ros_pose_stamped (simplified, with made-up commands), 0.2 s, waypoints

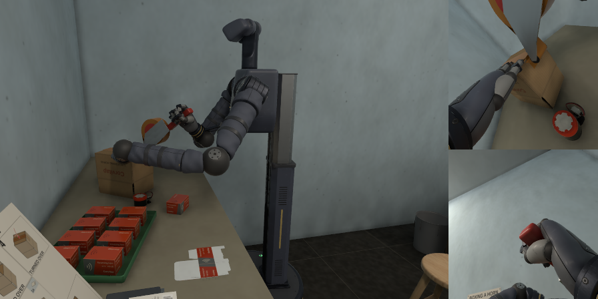R 362 247 1174, 46 87 15, 37 -35 86, 0, tips 19 60 107, 19 40 77, 4 27 75, -9 30 75, -19 26 73. L 559 208 933, 13 -38 -92, -26 88 -40, 29, tips 56 -104 74, 27 -143 97, 4 -153 102, -17 -144 99, -40 -121 88. Base. Camera 254 1364 1320, -7 -97 -25, -100 7 1
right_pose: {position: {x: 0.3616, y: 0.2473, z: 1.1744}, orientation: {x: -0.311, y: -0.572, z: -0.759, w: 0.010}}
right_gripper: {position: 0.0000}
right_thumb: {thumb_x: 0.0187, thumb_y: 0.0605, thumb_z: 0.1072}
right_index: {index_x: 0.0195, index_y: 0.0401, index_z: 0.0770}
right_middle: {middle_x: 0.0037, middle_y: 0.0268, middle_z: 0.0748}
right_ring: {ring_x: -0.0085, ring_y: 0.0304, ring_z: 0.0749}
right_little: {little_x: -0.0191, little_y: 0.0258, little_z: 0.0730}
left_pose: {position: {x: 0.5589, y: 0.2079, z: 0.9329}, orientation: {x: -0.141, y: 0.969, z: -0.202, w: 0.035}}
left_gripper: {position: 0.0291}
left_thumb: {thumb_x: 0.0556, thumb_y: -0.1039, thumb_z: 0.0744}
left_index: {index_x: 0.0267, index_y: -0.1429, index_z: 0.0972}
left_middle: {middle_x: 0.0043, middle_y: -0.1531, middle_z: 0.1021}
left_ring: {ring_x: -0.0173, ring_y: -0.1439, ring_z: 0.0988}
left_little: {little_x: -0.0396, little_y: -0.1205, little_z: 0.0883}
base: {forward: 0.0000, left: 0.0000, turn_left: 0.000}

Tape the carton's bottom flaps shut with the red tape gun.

right_pose: {position: {x: 0.3621, y: 0.2478, z: 1.1637}, orientation: {x: -0.308, y: -0.577, z: -0.756, w: 0.005}}
right_thumb: {thumb_x: 0.0190, thumb_y: 0.0772, thumb_z: 0.0946}
right_index: {index_x: 0.0195, index_y: 0.0360, index_z: 0.0712}
right_middle: {middle_x: 0.0040, middle_y: 0.0260, middle_z: 0.0676}
right_ring: {ring_x: -0.0085, ring_y: 0.0309, ring_z: 0.0711}
right_little: {little_x: -0.0178, little_y: 0.0251, little_z: 0.0684}
left_pose: {position: {x: 0.5581, y: 0.2088, z: 0.9267}, orientation: {x: -0.142, y: 0.971, z: -0.189, w: 0.031}}
left_gripper: {position: 0.0141}
left_thumb: {thumb_x: 0.0553, thumb_y: -0.1041, thumb_z: 0.0745}
left_index: {index_x: 0.0263, index_y: -0.1393, index_z: 0.1011}
left_middle: {middle_x: 0.0034, middle_y: -0.1477, middle_z: 0.1082}
left_ring: {ring_x: -0.0174, ring_y: -0.1444, ring_z: 0.0972}
left_little: {little_x: -0.0402, little_y: -0.1225, little_z: 0.0855}
